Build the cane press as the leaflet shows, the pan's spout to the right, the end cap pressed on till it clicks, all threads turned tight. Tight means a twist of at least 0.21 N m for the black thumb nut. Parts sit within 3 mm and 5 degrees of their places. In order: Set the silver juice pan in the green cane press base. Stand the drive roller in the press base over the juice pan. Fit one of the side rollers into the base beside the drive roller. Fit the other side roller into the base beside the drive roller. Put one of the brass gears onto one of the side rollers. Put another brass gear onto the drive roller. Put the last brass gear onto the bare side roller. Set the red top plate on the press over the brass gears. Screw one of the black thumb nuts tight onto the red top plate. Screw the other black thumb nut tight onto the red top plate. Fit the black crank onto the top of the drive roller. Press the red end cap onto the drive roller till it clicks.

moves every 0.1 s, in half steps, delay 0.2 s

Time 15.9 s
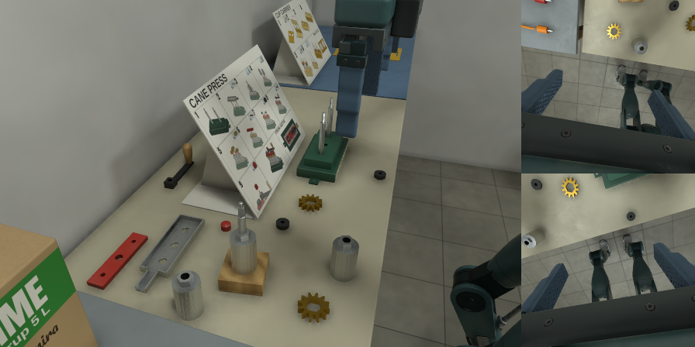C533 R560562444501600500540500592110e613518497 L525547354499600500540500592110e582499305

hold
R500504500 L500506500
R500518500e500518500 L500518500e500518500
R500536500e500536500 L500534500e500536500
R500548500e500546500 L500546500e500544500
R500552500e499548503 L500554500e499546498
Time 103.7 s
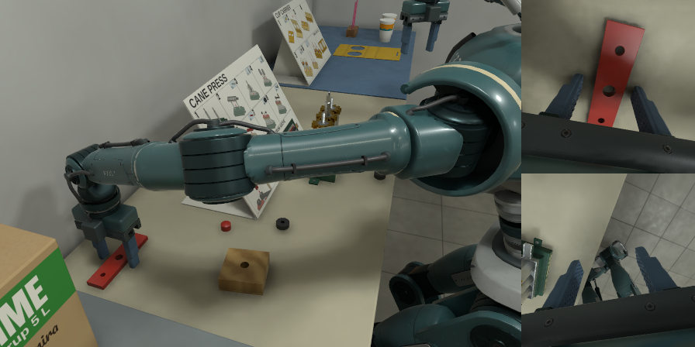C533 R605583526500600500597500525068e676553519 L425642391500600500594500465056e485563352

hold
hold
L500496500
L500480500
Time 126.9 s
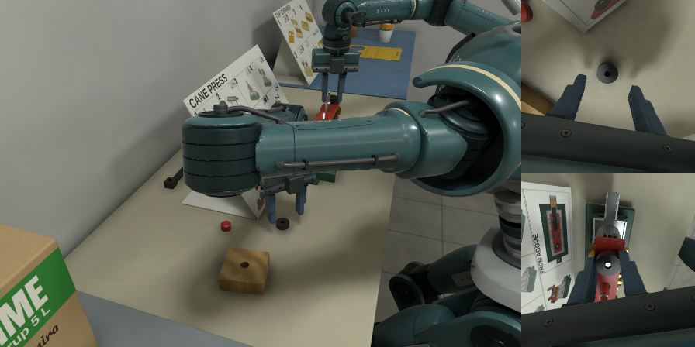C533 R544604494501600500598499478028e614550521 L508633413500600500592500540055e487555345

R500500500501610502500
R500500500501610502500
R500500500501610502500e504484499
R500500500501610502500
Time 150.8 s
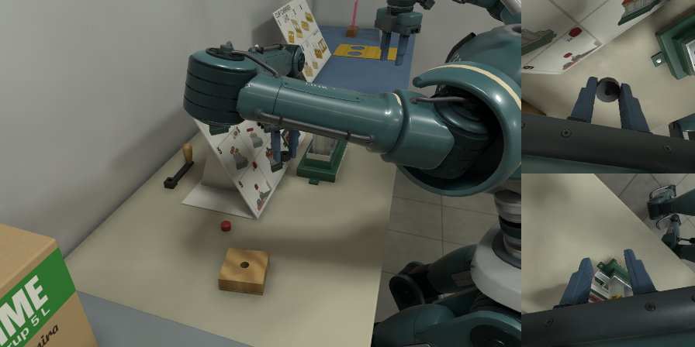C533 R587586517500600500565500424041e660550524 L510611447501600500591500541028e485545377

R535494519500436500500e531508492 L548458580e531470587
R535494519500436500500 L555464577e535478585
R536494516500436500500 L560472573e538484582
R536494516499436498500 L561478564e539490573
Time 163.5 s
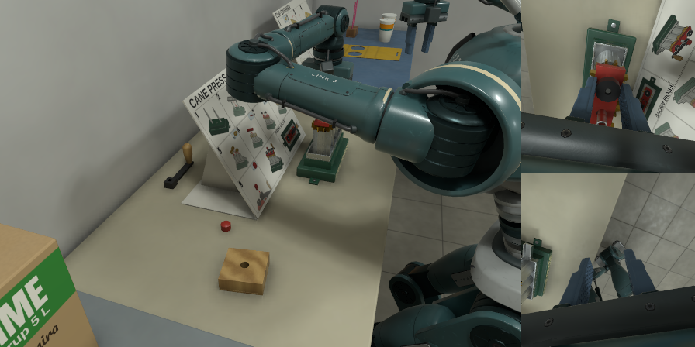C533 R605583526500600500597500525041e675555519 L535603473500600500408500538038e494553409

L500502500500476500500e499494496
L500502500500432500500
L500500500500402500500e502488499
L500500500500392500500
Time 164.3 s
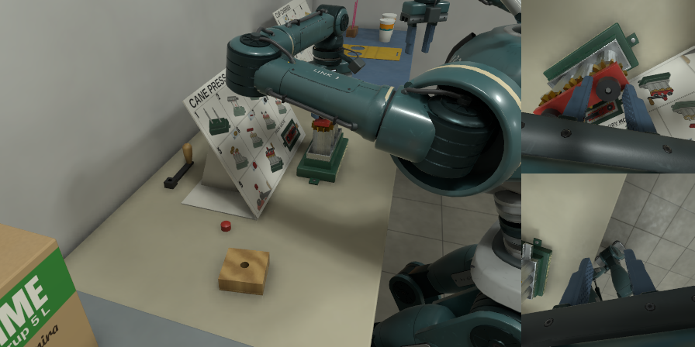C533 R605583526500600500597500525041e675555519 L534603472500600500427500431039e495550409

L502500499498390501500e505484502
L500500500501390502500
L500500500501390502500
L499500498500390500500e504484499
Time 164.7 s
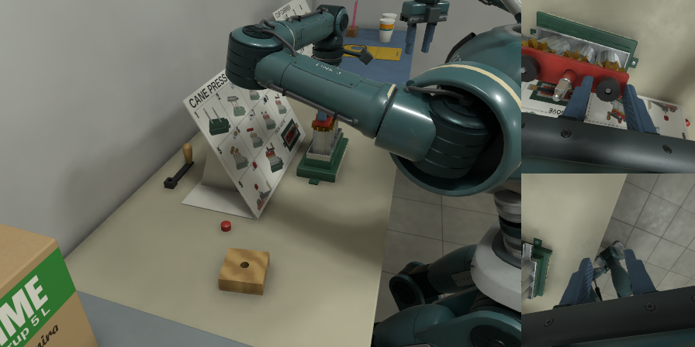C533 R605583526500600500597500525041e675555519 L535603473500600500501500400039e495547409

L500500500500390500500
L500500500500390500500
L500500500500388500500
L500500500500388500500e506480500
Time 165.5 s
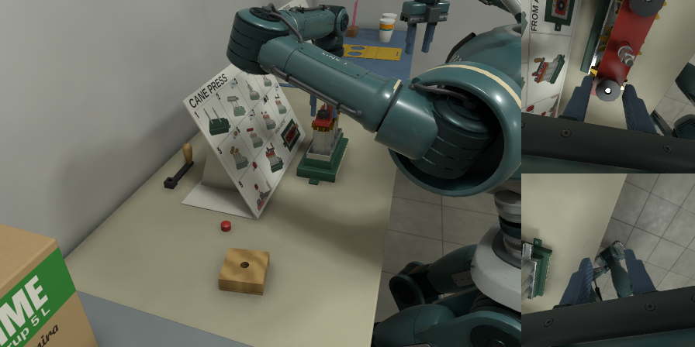C533 R605583526500600500597500525041e675555519 L535603472500600499600500498039e497541408

L500500500501388502500
L500500500500388500500e508480499
L500500500500390500500
L500500500500390500500
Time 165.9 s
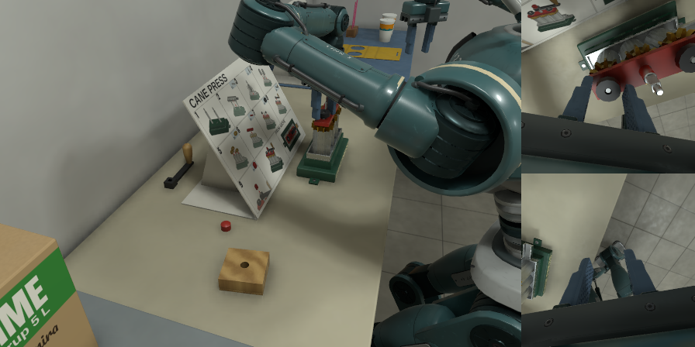C533 R605583526500600500597500525041e675555519 L534603473500600500569500572039e498536408

L500500500500390500500e513476499
L500500500498388501500
L500498500499388503500
L500500500501390502500e515474499
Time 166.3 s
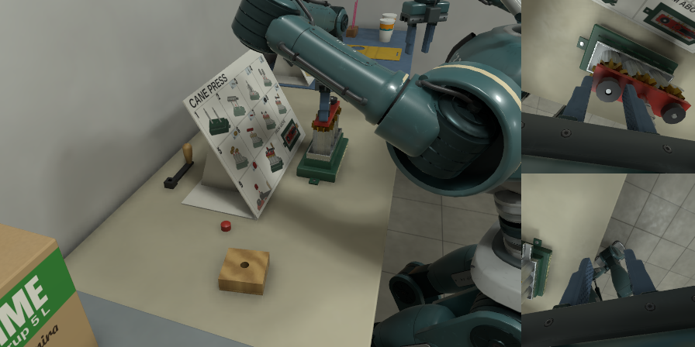C533 R605583526500600500597500525041e675555519 L535603473500600500494500600039e501531408

L500500500500414500478
L500500500500458500500
hold
hold
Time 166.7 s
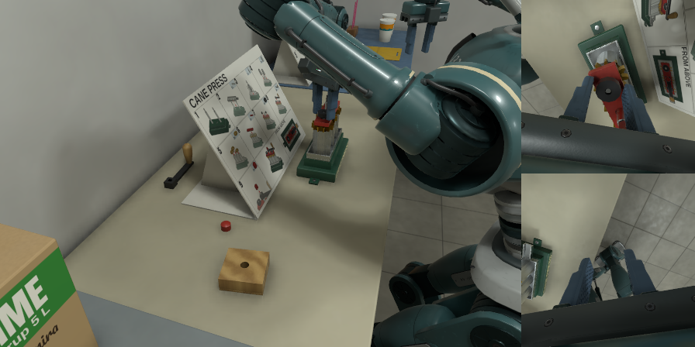C533 R605583526500600500597500525041e675555519 L535603473500600500439500579029e503528408

hold
hold
L499500498500524500500
L500500500500568500500
L500500500500600500500e487520501
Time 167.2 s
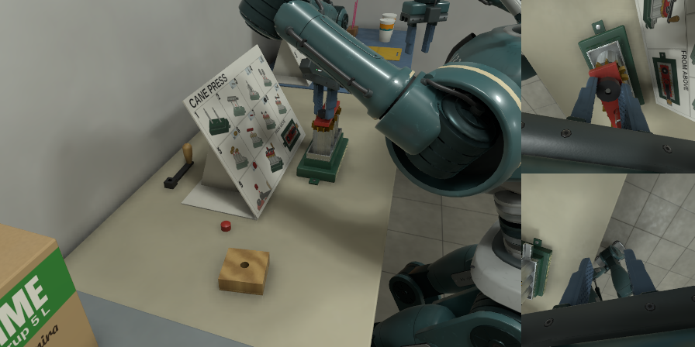C533 R605583526500600500597500525041e675555519 L535603473500600500441500581028e503528408

L500500500501610497500
L500500500499612498500
L500500500499610498500e489520500
L500500500501610497500
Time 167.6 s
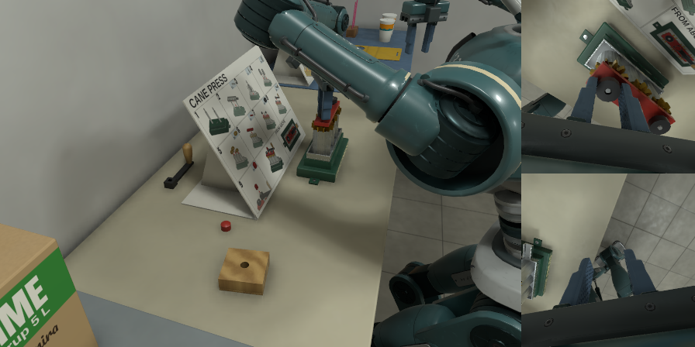C533 R605583526500600500597500525041e675555519 L535603473500600500509500600028e500534408

L500500500499610498500
L500500500499610498500e492520501
L500500500501610497500
L500500500501610497500
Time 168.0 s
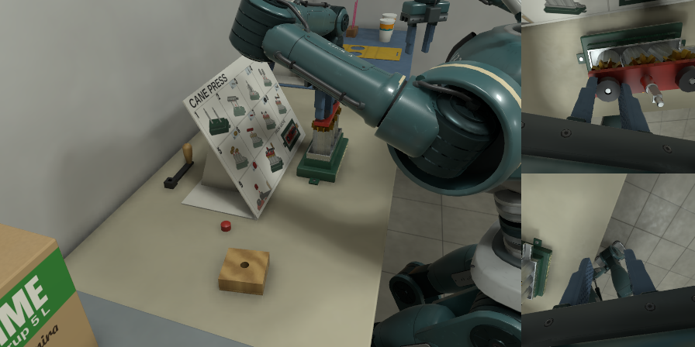C533 R605583526500600500597500525041e675555519 L535603473500600500585500553028e498538408

L500500500499610498500e494518500
L500500500499610498500
L500500500499612498500
L500500500499612498500e496514500
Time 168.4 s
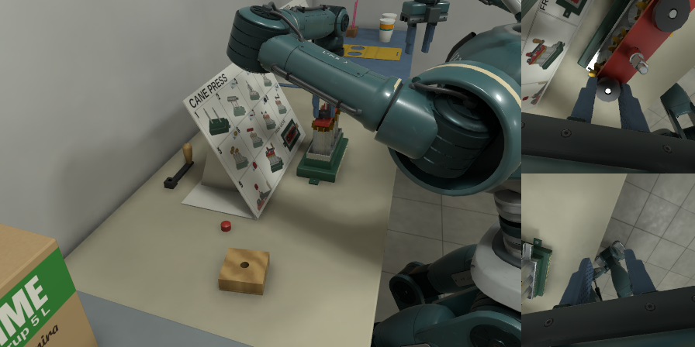C533 R605583526500600500597500525041e675555519 L535603473499600500599501484028e497542408

L500500500499610498500
L500500500499610498500
L500500500499610498500e496516501
L500500500499612498500
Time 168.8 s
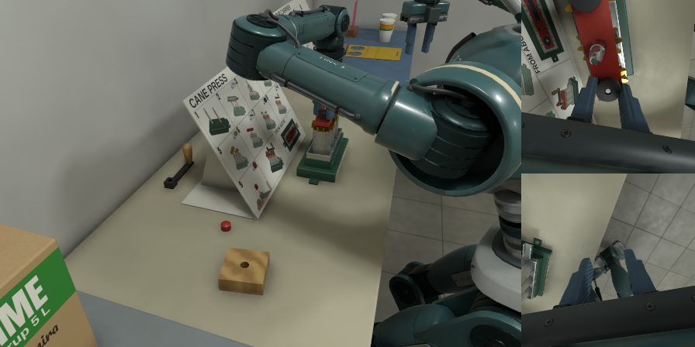C533 R605583526500600500597500525041e675555519 L535603473499600500556501417028e496546408

L500500500499612498500e498510501
L500500500497612499500
L500500500497610499500
L500500500499612498500e499512503
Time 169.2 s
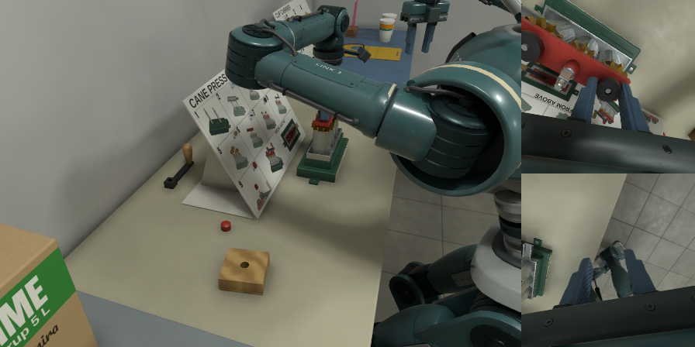C533 R605583526500600500597500525041e675555519 L535603473500600501477501403028e495548409

L500500500499612498500
L500498500500612500500
L500498500500610500500e498510501
L500498500500610500500
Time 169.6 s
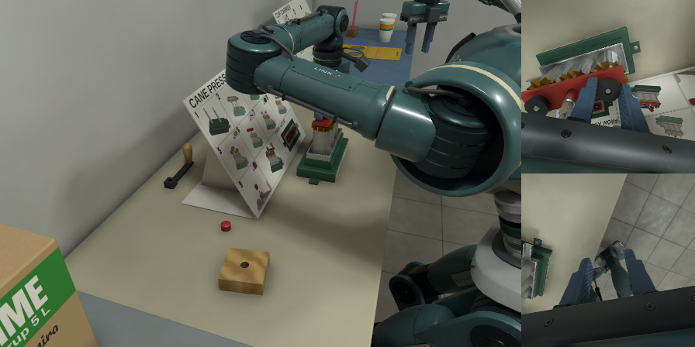C533 R605583526500600500597500525041e675555519 L535603473500600500413500451028e495552409

L500498500500610500500
L500498500500586500500e501504502
L500498500500542500500
L500498500500512500500
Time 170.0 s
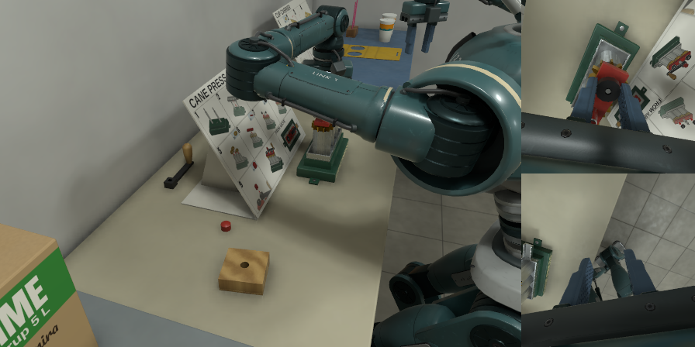C533 R605583526500600500597500525041e675555519 L535604472500600500406500534028e494553409

hold
hold
L500498500500500500511
hold
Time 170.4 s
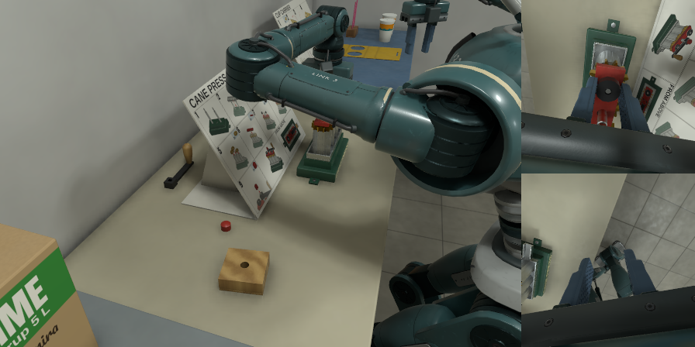C533 R605583526500600500597500525041e675555519 L535604472500600500408500539028e494553409

hold
hold
L500502500500474500500
L500502500500426500500
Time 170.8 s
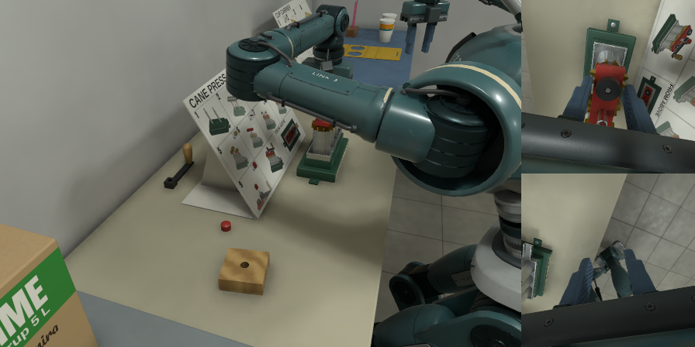C533 R605583526500600500597500525041e675555519 L535603473500600500408500539039e494553409

L500500500500394500500e502488499
L500500500500384500500
L500500500500384500500
L500500500500384500500e502486499
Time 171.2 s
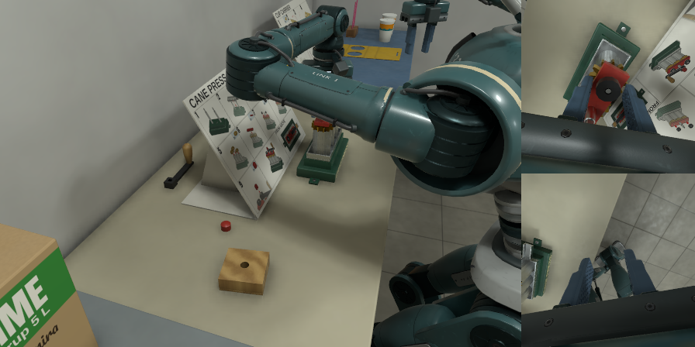C533 R605583526500600500597500525041e675555519 L534603473500600500404500472039e495552409

L500500500500382500500
L500500500498382501500
L500500500498382501500e504482499
L500500500501382502500
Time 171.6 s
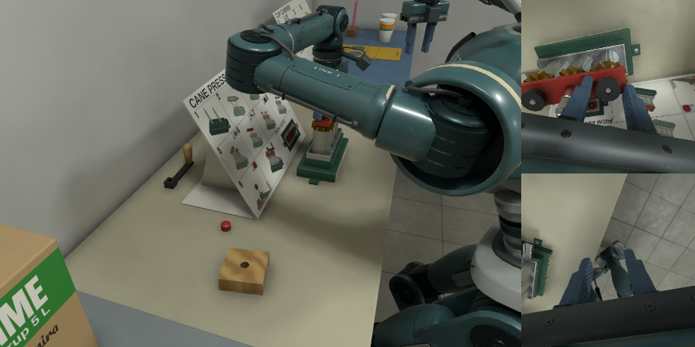C533 R605583526500600500597500525041e675555519 L535603473500600500459500409039e495549409

L500498500501382502500
L499500498500382500500
L500500500500384500500e504482499
L500500500500384500500
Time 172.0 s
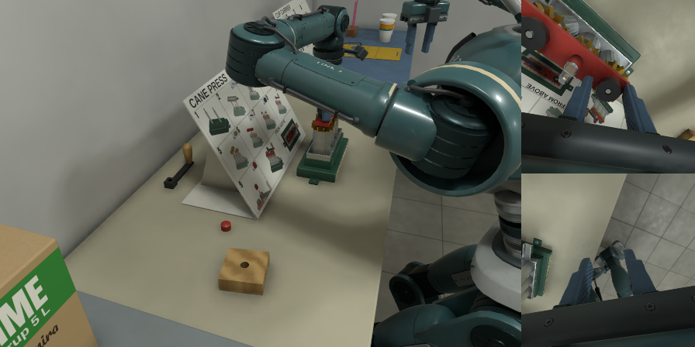C533 R605583526500600500597500525041e675555519 L534603473500600500534500406039e495546408

L500500500500384500500
L500500500500382500500e506482498
L500500500498382501500
L500500500498382501500e508476499
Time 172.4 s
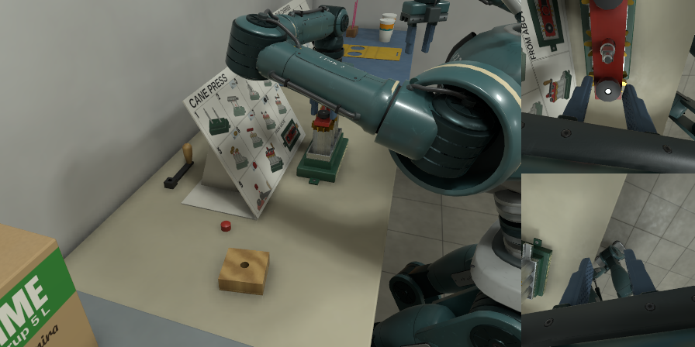C533 R605583526500600500597500525041e675555519 L534603473500600500594500465039e496542408

L500500500500384500500
L500500500501384502500
L502500499501384502500e508480499
L500500500500384500500
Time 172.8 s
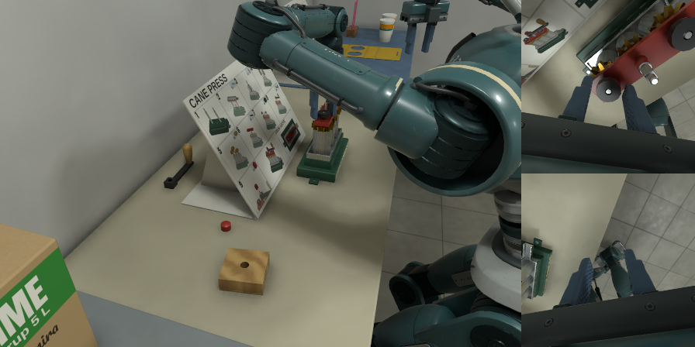C533 R605583526500600500597500525041e675555519 L534603473500600500587500550039e498538408

L500500500500384500500e510476498
L500500500500382500500
L500500500500408500478
L500500500500454500500
